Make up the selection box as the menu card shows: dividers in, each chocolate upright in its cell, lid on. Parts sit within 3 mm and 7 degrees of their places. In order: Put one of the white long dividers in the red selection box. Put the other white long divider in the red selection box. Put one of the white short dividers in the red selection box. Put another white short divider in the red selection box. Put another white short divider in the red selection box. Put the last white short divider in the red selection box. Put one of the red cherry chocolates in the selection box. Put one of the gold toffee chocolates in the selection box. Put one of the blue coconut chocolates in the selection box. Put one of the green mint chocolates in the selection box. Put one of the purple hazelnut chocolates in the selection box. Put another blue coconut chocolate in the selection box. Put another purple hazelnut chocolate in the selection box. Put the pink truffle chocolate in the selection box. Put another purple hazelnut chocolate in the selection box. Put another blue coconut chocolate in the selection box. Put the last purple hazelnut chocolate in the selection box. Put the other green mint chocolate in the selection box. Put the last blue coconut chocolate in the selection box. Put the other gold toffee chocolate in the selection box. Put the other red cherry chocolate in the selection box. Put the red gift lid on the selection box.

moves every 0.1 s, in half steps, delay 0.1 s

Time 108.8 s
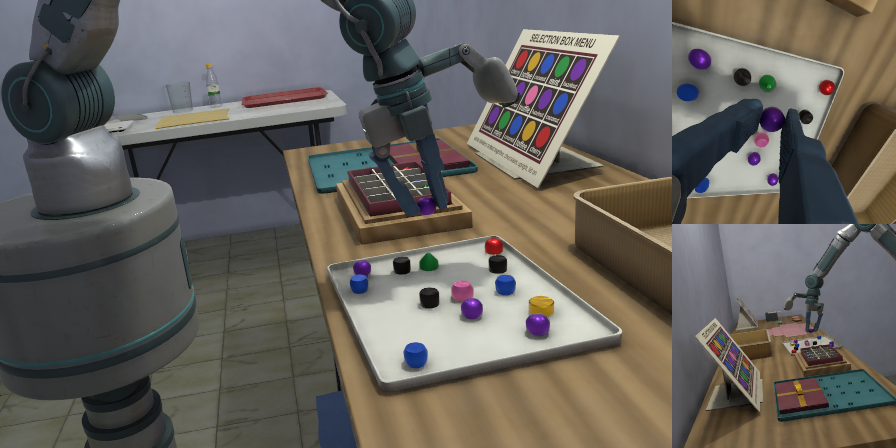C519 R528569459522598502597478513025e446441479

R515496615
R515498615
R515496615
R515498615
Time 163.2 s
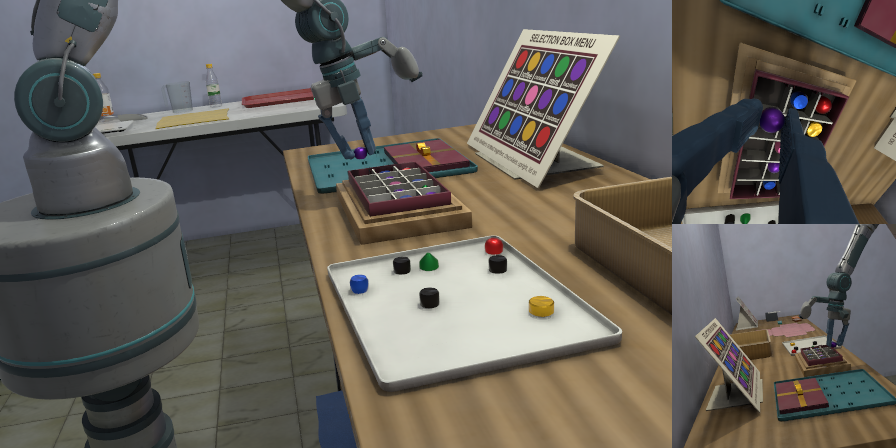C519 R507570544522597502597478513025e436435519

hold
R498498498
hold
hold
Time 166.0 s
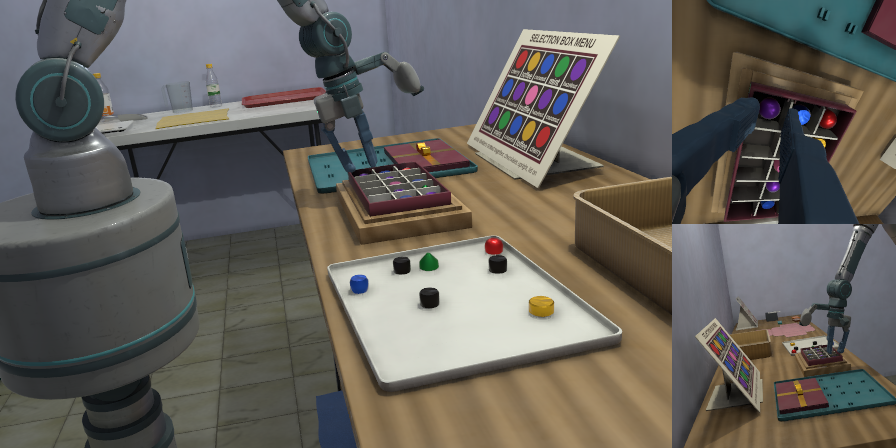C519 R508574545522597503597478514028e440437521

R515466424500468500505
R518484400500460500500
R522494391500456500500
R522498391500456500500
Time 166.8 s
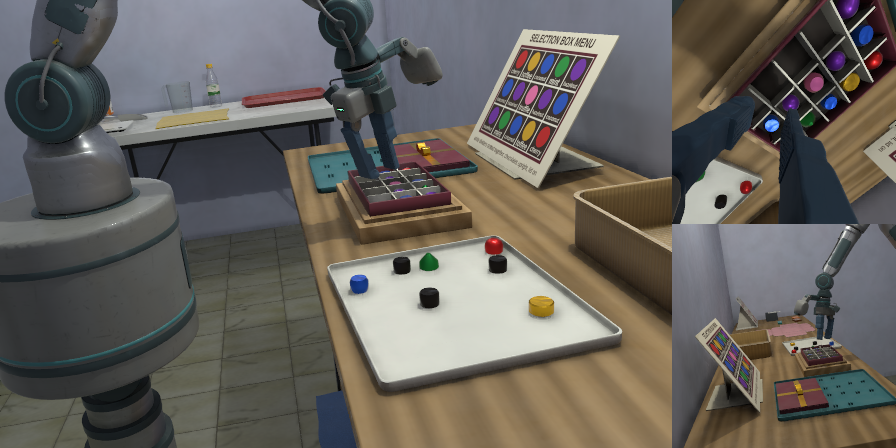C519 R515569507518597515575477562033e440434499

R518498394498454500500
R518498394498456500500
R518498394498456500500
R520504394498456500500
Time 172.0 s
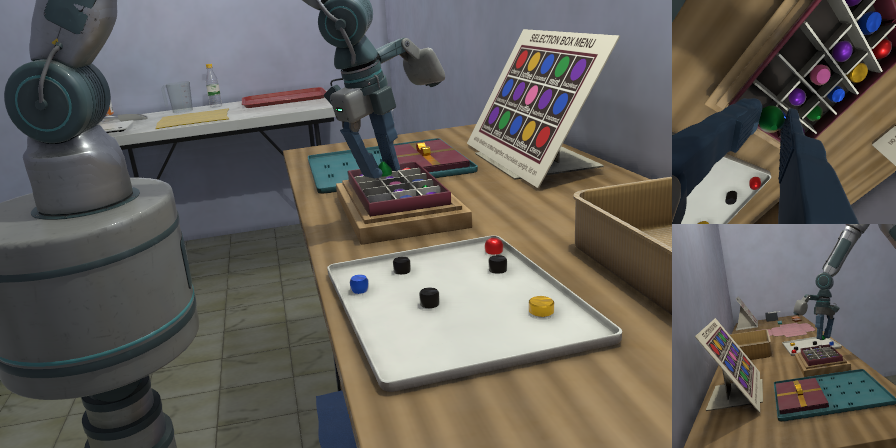C519 R514569510519598511583478552025e440434499

R475500611502552500500
R476502605502550500500
R481516574502536500500
R488530541502520500500
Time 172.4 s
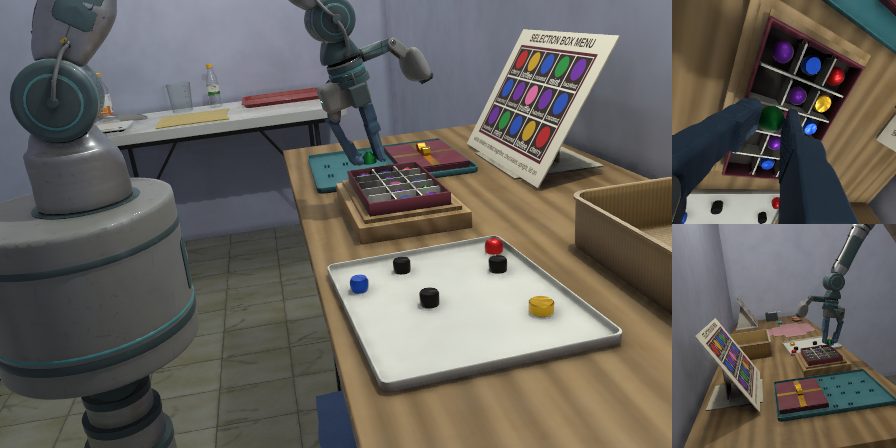C519 R510570533522597503596477517025e437434513

R493524515502510500500
hold
R498498498
hold
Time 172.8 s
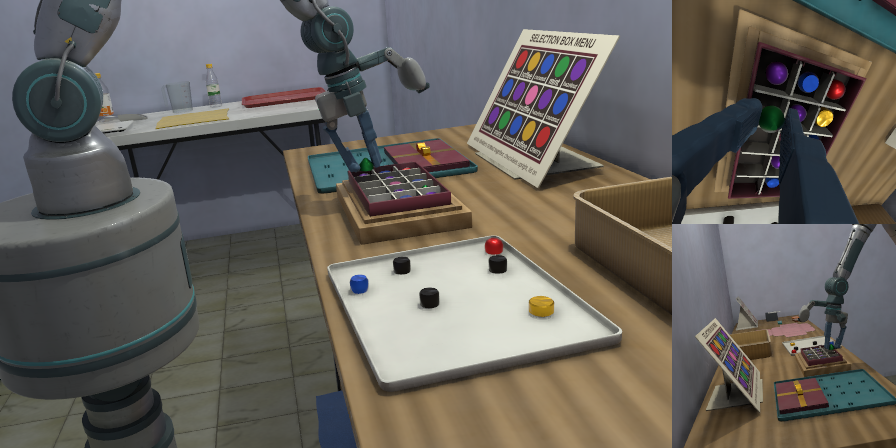C519 R509573535523597503596477513025e439435515

hold
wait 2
R500498498
hold
hold
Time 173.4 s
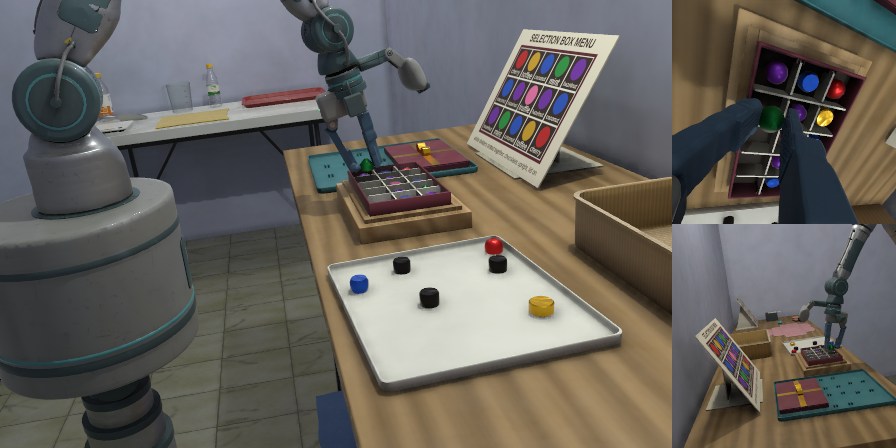C519 R509574535523597503597477513025e439435515

hold
R498504500
R498512500
R498516500
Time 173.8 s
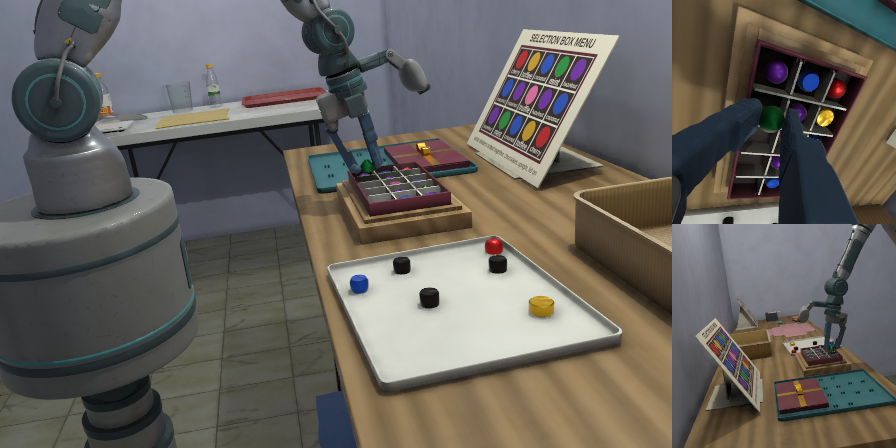C519 R509575535522597503597477513025e440436515

R498512500
R496506498
R496502498500500500510
R498498500500500500503
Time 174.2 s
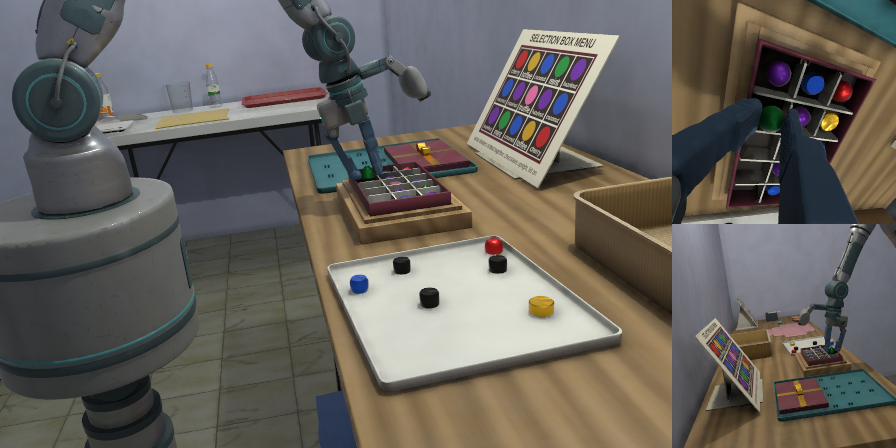C519 R509577535522597503597477513025e441437516

hold
hold
hold
hold
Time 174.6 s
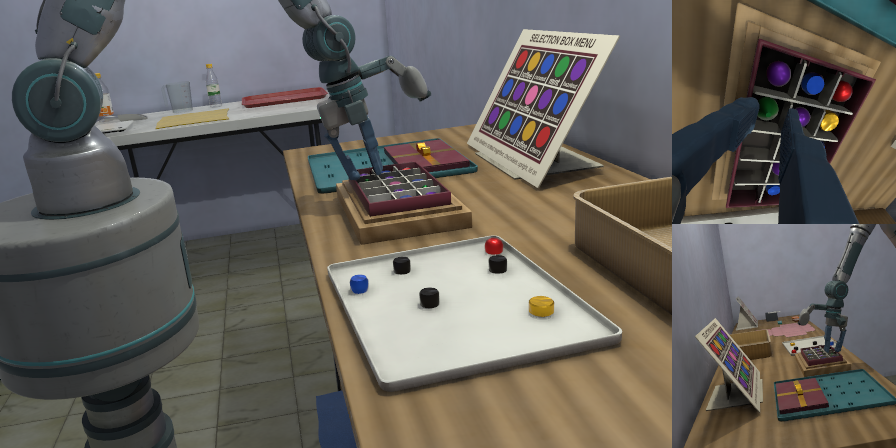C519 R509577535522597503597478513028e441437516

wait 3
R498474496
R497454488500494500500
R492452457500476500500
R488468421500460500503
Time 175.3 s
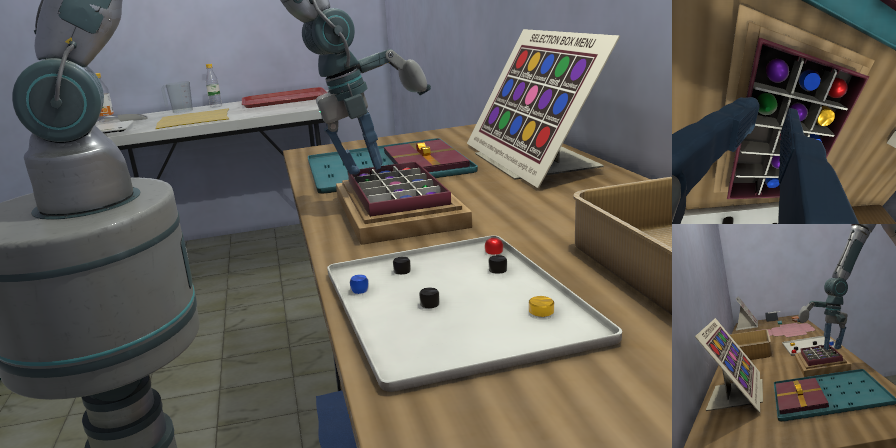C519 R509573534522597503596477515028e438435514

R488482399500450500500
R486492395500446500500
R485498393498444500500
R483500391498442500500
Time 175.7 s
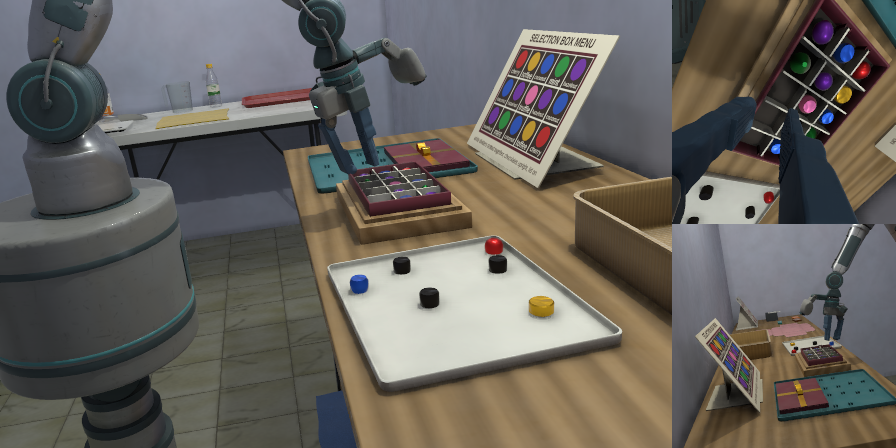C519 R507569516520597511587477545031e434431503

R483498389498442498500
R483498389498442498500
R483498389498442500500
R481500389498442502500
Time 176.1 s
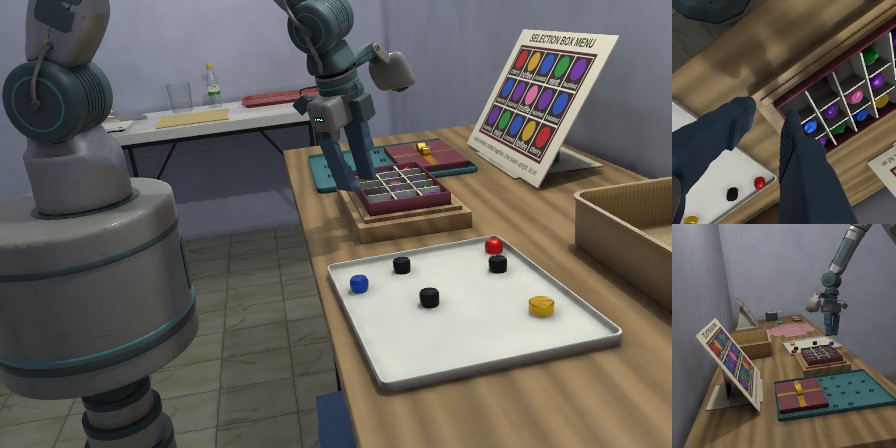C519 R503568490514597519557476579031e435432488

R481500389498442500500
R481498389496442500500
R481502389496442500500
R483512391496444500500
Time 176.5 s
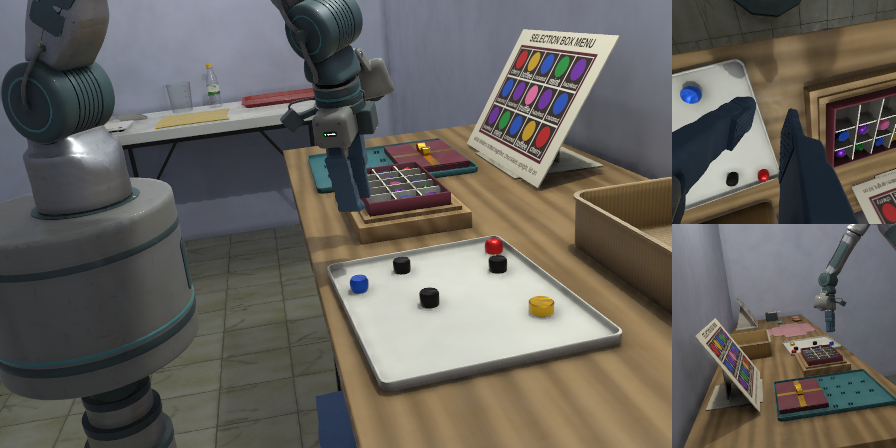C519 R500569470507597523525476594031e437435479

R485538405496452502500
R487562425496462502500
R492568457498476502500
R494556480498488500500
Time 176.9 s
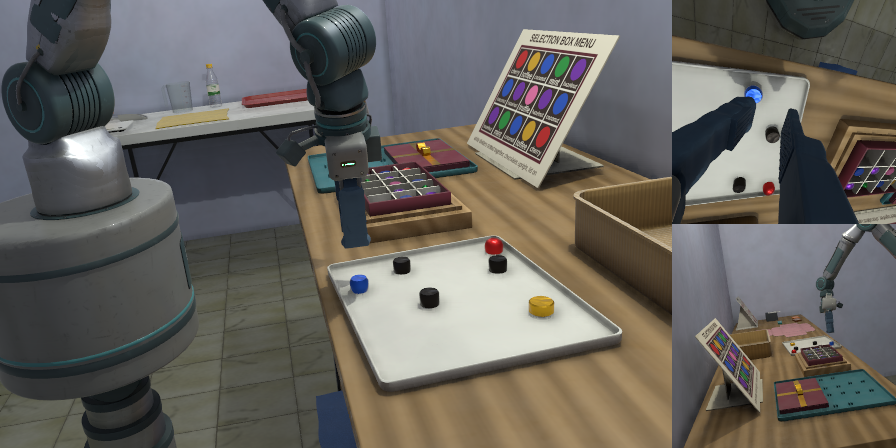C519 R497576450498597523492477597031e443442467

R496532496
hold
hold
hold
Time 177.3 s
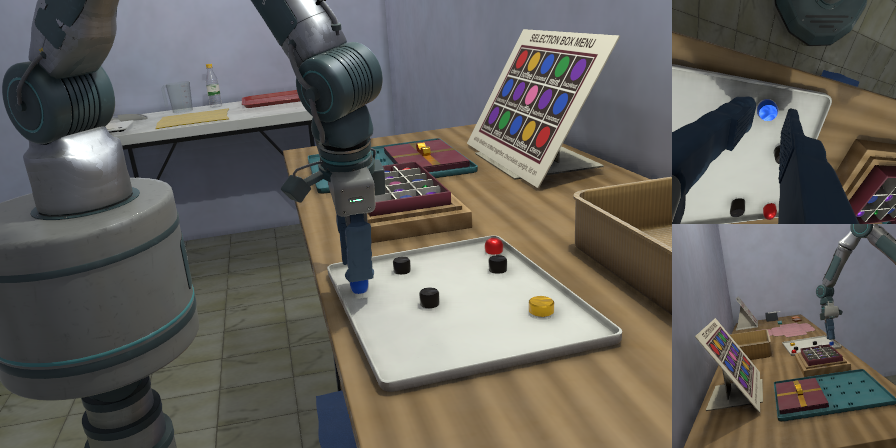C519 R497584448497597523487477596031e447447463

R500516502
R500534502
R500538502
R498526500
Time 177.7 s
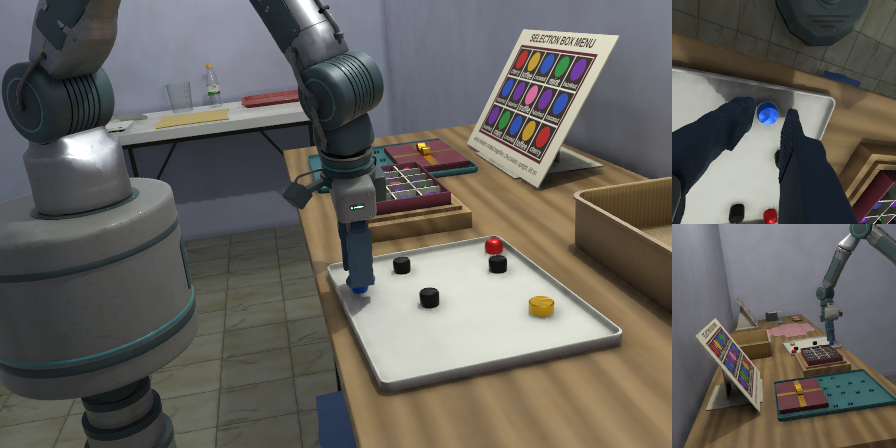C519 R497587448497597523487477596031e449449462

R498512498
hold
hold
R498500502500500500490
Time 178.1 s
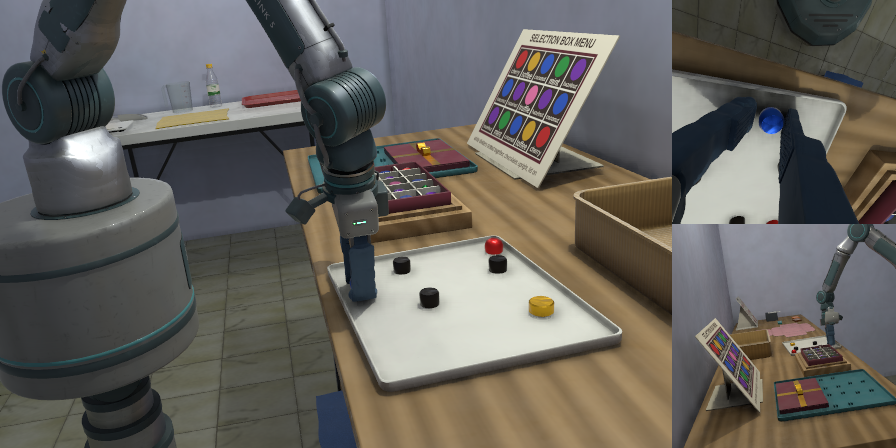C519 R497591447497597522487478597031e450451461

hold
hold
hold
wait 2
R498472500
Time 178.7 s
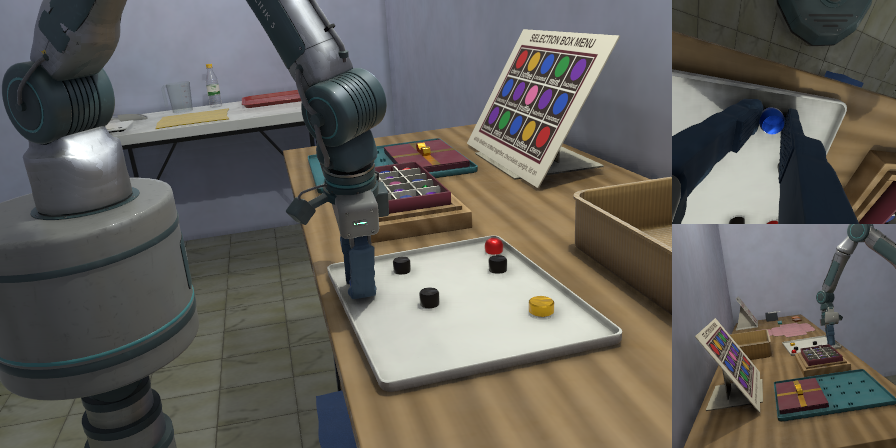C519 R497591448497597522487478597024e451451461

R498444504500502500500
R500414518500510500500
R502404538500520500500
R509416567500536500500
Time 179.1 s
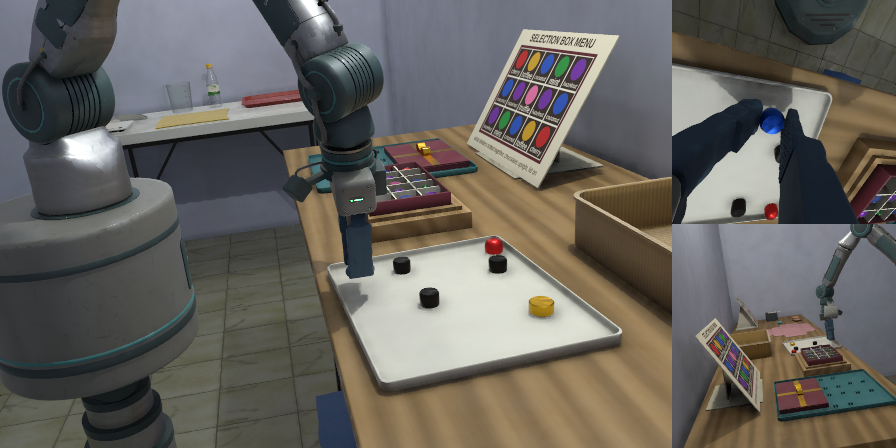C519 R498579450498598522492478597024e443442468

R515440593502552500500
R518468607502562500500
R519486613502564500500
R519496615502566498500
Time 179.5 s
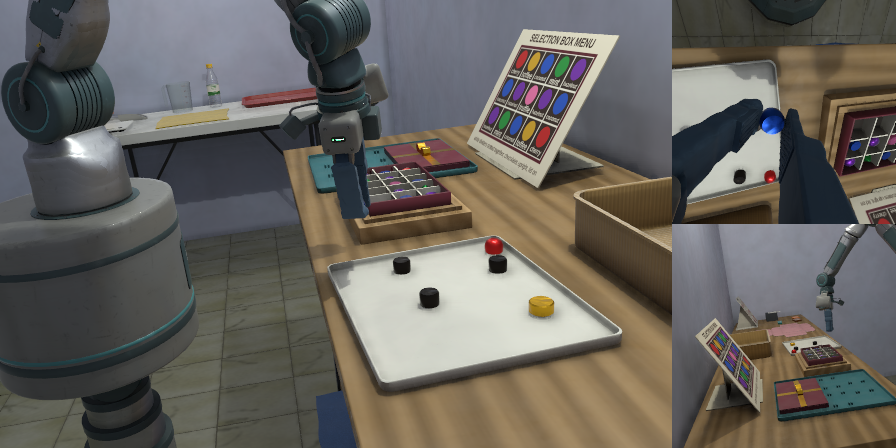C519 R501569466505598521523479595024e438436477

R519498617502566498500
R517498617502566498500
R517498615502566498500
R517496613502566498500
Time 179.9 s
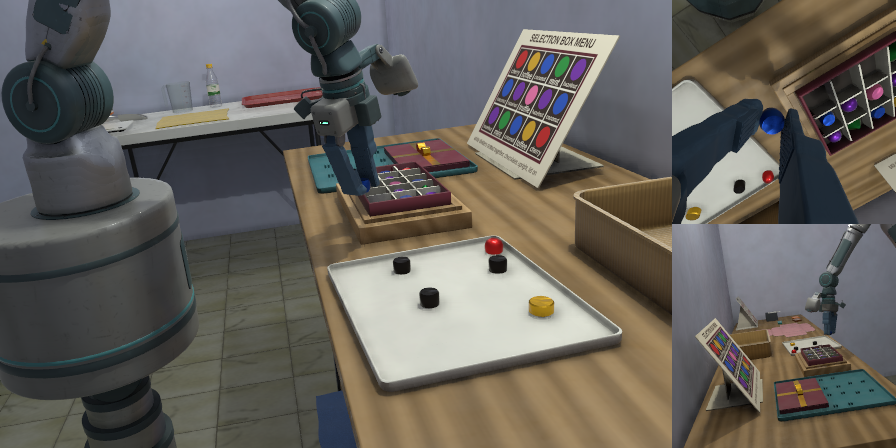C519 R505569490514598516565479573024e436433490

R517498611502564498500
R516500605502562498500
R514502599502558500500
R510510579502546500500
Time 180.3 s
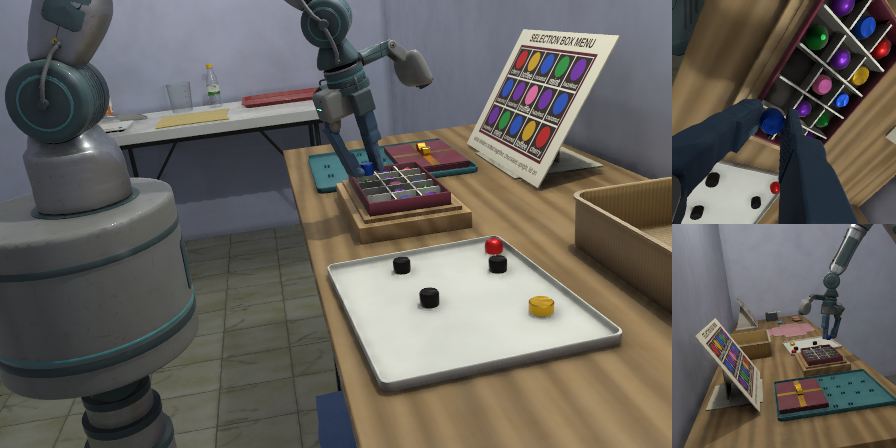C519 R509569512521598507591478536024e436432502

R505526552502530500500
R502528524502514498500
R501514506502506498500
hold
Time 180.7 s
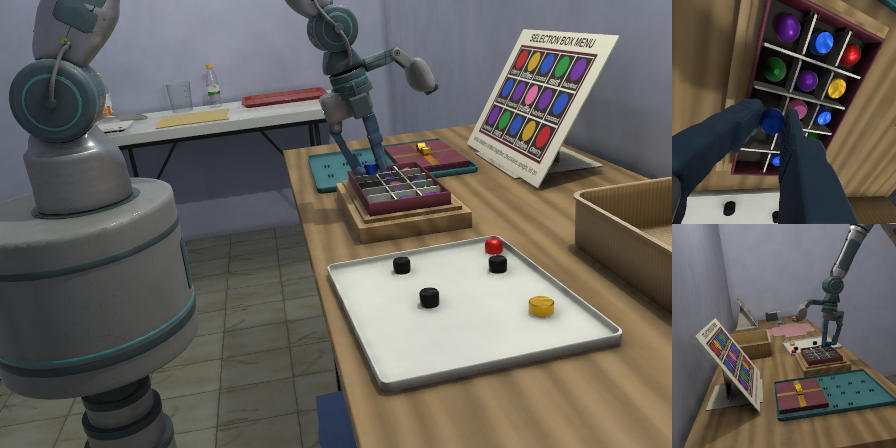C519 R511573524522598503596478514024e440435510

hold
R498500500
R498506500
R498512500
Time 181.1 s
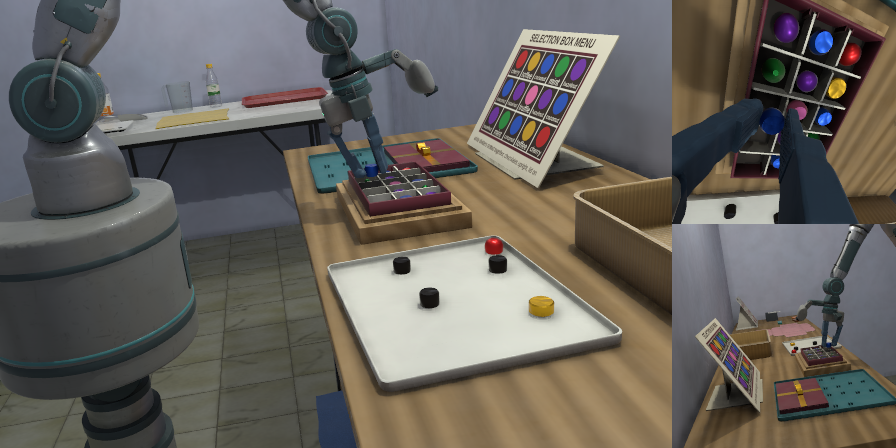C519 R511574524522597503597477513024e440436510

R498514500
R498514500
hold
R498500500500500500510
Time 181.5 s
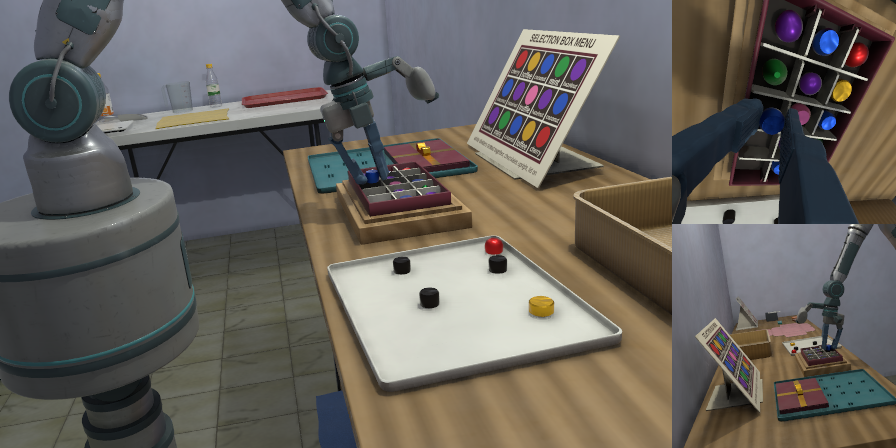C519 R511577524522597503597477513024e442437510

R498498500500500500503
R498498500
hold
hold
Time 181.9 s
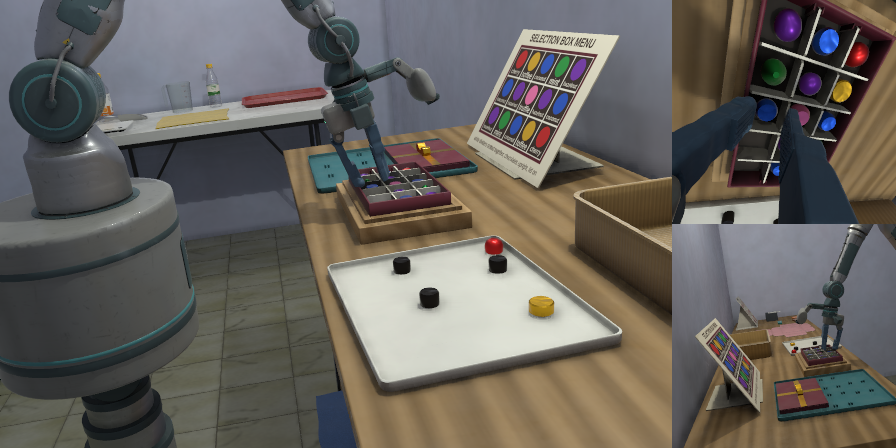C519 R512577524523597503596477513033e442437510

hold
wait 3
R498492500
R498486500
R494488499499500506500
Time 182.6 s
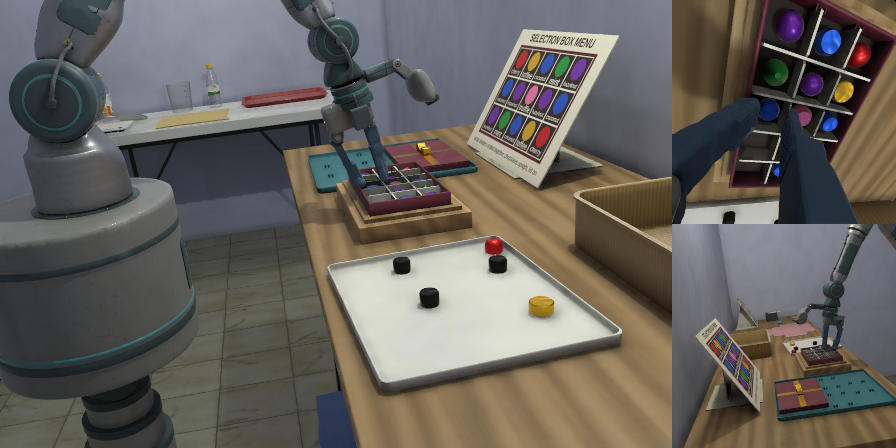C519 R511577524522597503597478513027e442437510

R490496499499500510473
R486500499497500514500
R482500498498500518500
R482500500498500518500
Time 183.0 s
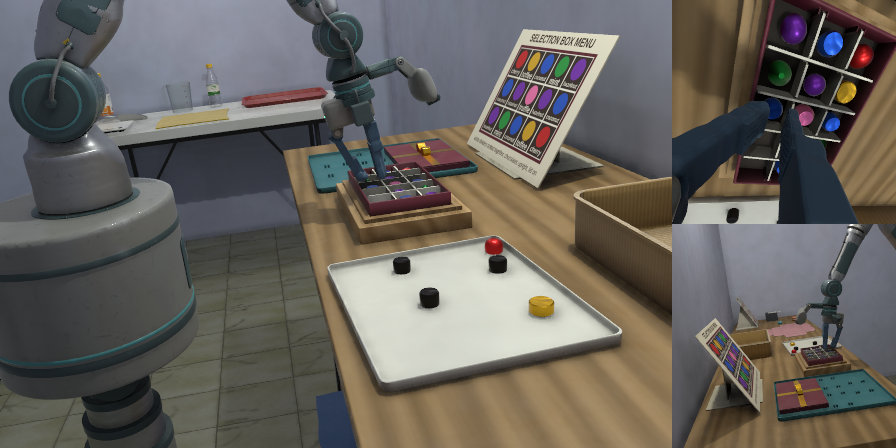C519 R510576524516599502598484513006e442437510

R484500500498500518500
R486498499498498516500
R488498499499500512500
R492498499499500506500
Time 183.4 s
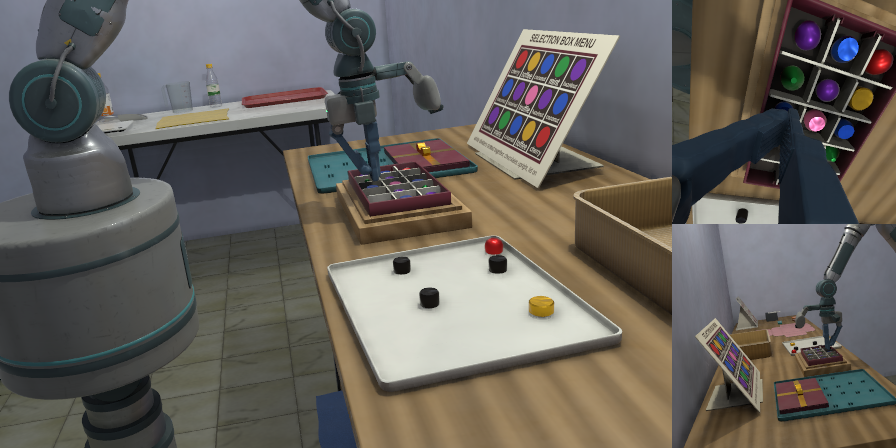C519 R507576523502600500599498514000e445439511

R494500499
R496508500
R498516500
R498518500
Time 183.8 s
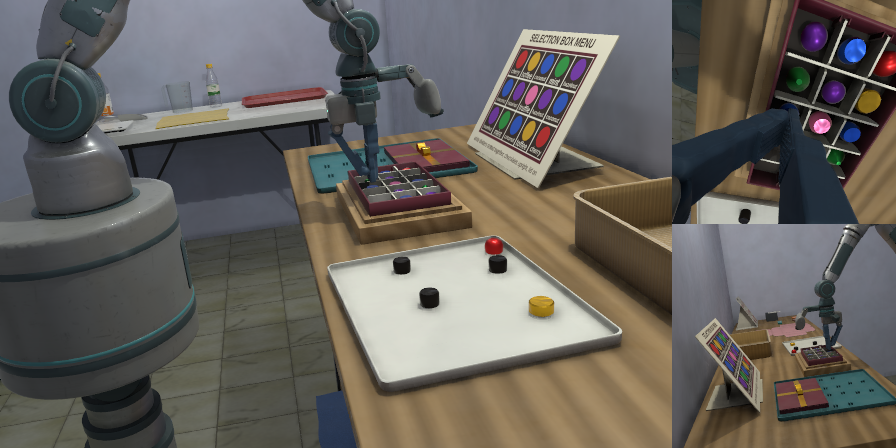C519 R506577523500600500599500514000e446439511

R498512500
R496504498
R494500497
hold
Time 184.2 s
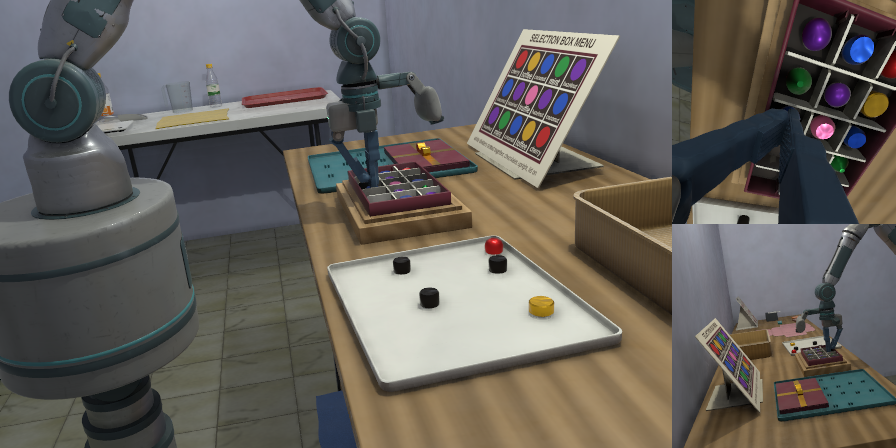C519 R506580523500600500599500514000e448441511

R494502497
hold
hold
hold
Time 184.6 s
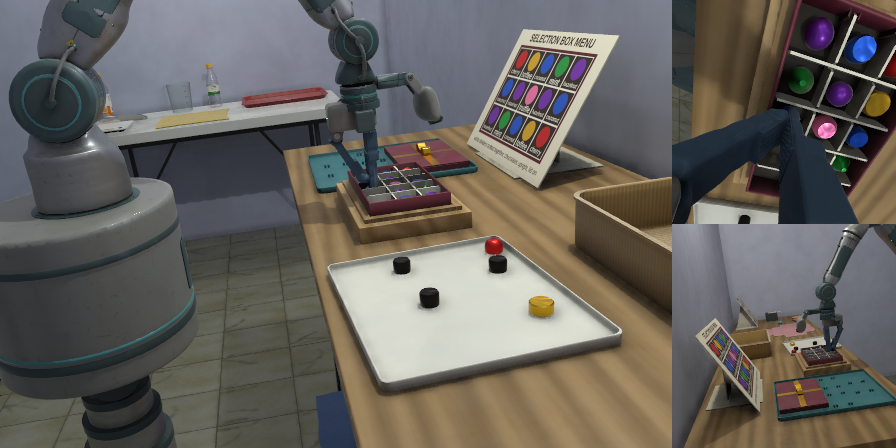C519 R505580523500600500599500514000e447440511

R496478498
R497456494
R510440475
R521444452502500498535
